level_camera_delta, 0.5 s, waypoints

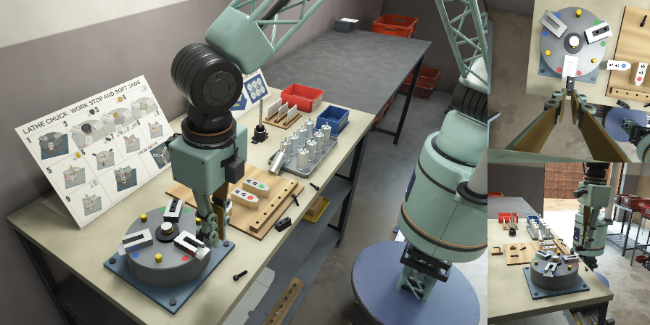R -57 540 502, -1 100 2, 54 -1 84, 12. Base. Camera 701, 0 58 81, 100 -1 0

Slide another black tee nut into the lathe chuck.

R505535488497502499488 B500500500
